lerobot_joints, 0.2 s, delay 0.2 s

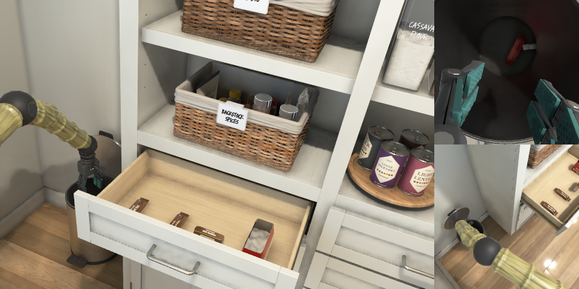R joints 97 -14 -9 56 16 -41 -67, 924 -85 380, 1 0 -100, -93 37 -1, 66. Torso joints 372. Camera -309 -1060 1633, 80 26 -54, 37 -92 11
{"j1.pos": 97.1, "j2.pos": -14.2, "j3.pos": -9.0, "j4.pos": 56.5, "j5.pos": 15.9, "j6.pos": -41.2, "j7.pos": -67.3, "grip.pos": 59, "t1.pos": 372.2}

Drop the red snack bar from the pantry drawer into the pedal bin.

{"j1.pos": 99.3, "j2.pos": -13.8, "j3.pos": -8.4, "j4.pos": 59.0, "j5.pos": 15.8, "j6.pos": -40.8, "j7.pos": -68.0, "grip.pos": 63, "t1.pos": 372.4}
